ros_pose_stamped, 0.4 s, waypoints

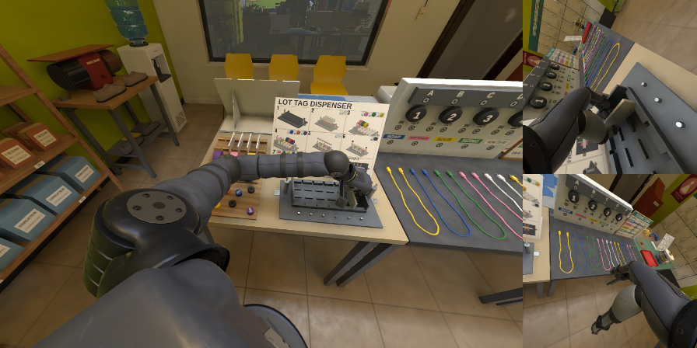R 532 -256 365, 0 0 -100, 100 0 0, 96, tips 15 -12 123, 21 106 124, 4 106 125, -13 107 122, -28 104 102. L 617 117 43, 34 18 -92, -62 78 -7, 17, tips 15 -31 124, 23 -63 125, 5 -63 125, -9 -40 62, -21 -38 56. Base. Head 46 45. Camera 106 58 541, 49 50 -71, 72 -70 0
right_pose: {position: {x: 0.5322, y: -0.2565, z: 0.3648}, orientation: {x: -0.707, y: -0.707, z: 0.000, w: 0.001}}
right_gripper: {position: 0.0960}
right_thumb: {thumb_x: 0.0150, thumb_y: -0.0120, thumb_z: 0.1231}
right_index: {index_x: 0.0211, index_y: 0.1056, index_z: 0.1242}
right_middle: {middle_x: 0.0039, middle_y: 0.1063, middle_z: 0.1253}
right_ring: {ring_x: -0.0125, ring_y: 0.1067, ring_z: 0.1216}
right_little: {little_x: -0.0281, little_y: 0.1044, little_z: 0.1022}
left_pose: {position: {x: 0.6165, y: 0.1174, z: 0.0430}, orientation: {x: -0.327, y: 0.925, z: 0.029, w: 0.193}}
left_gripper: {position: 0.0169}
left_thumb: {thumb_x: 0.0152, thumb_y: -0.0313, thumb_z: 0.1241}
left_index: {index_x: 0.0227, index_y: -0.0630, index_z: 0.1254}
left_middle: {middle_x: 0.0054, middle_y: -0.0634, middle_z: 0.1247}
left_ring: {ring_x: -0.0095, ring_y: -0.0397, ring_z: 0.0617}
left_little: {little_x: -0.0212, little_y: -0.0384, little_z: 0.0563}
base: {forward: 0.0000, left: 0.0000, turn_left: 0.000}
head: {pan: 0.802, tilt: 0.794}

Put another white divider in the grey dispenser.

right_pose: {position: {x: 0.5322, y: -0.2563, z: 0.3648}, orientation: {x: -0.707, y: -0.707, z: 0.000, w: 0.001}}
left_pose: {position: {x: 0.6160, y: 0.1195, z: 0.0715}, orientation: {x: -0.327, y: 0.925, z: 0.029, w: 0.193}}
left_gripper: {position: 0.0179}
left_thumb: {thumb_x: 0.0153, thumb_y: -0.0309, thumb_z: 0.1241}
left_index: {index_x: 0.0230, index_y: -0.0630, index_z: 0.1254}
left_middle: {middle_x: 0.0063, middle_y: -0.0633, middle_z: 0.1257}
left_ring: {ring_x: -0.0094, ring_y: -0.0393, ring_z: 0.0652}
left_little: {little_x: -0.0212, little_y: -0.0394, little_z: 0.0593}
head: {pan: 0.799, tilt: 0.794}
